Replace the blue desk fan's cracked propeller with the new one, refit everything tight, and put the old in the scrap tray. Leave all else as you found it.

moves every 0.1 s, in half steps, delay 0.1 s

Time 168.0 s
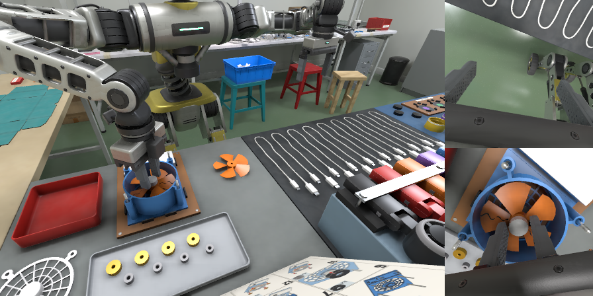C537 R459590339500600500544500590031e392512351 L580564441500600500412500453110e582530510

R500500500500622500500
R500500500500622500500e498494501
R500500500498620501500
R502500499498620501500
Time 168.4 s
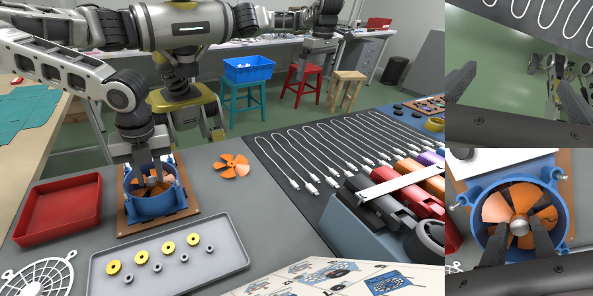C537 R459590340500600500597500522031e392511351 L580564441500600500412500453110e582530510

R500500500500622500500e504496500
R500500500500622500500
R500500500498620501500
R500500500498612501500
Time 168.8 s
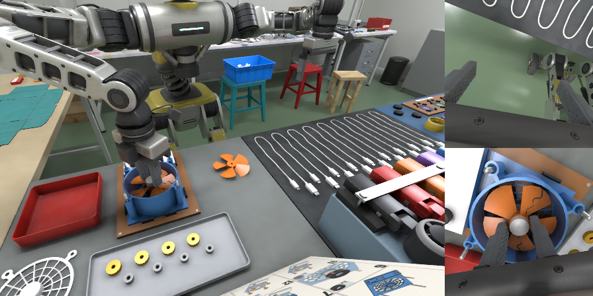C537 R459590339500600500571500430031e392510351 L580564441500600500412500453110e582530510

R500500500500572500500
R500500500500528500500
hold
hold
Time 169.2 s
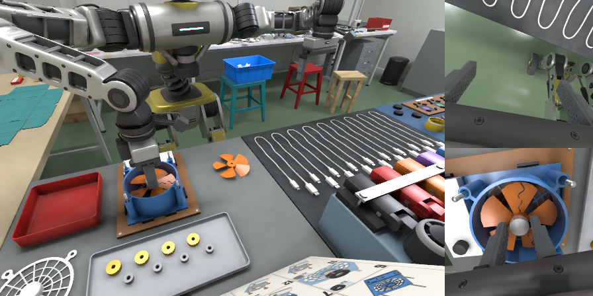C537 R459590339500600500545500411031e392511351 L580564441500600500412500453110e582530510

R500500500500488500469e498494501
R500500500500470500500
R500500500502434499500
R498500501502398499500e498500501
